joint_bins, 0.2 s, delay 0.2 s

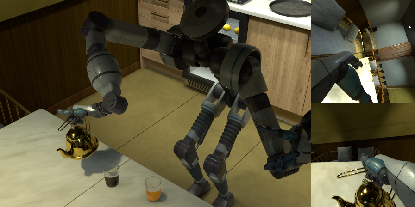R joints 155 25 -128 101 -113 101 -2, 854 -211 957, 61 -21 -76, -14 -98 15, 0, tips 70 123 96, 32 59 74, 7 55 67. L joints 53 37 50 118 70 -82 93, 624 598 1135, 72 -69 11, -67 -64 38, 119, tips 21 13 152, 30 -130 154, 6 -130 154. Torso joints 284. Camera 1731 1066 2050, -63 -56 -54, -65 76 -2

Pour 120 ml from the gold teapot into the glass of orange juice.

130 131 129 138 122 126 125 0 128 128 128 128 128 128 128 128 128 128 128 128 128 128 128 128 255 128 128 128 128 128 128 128 128 128 128
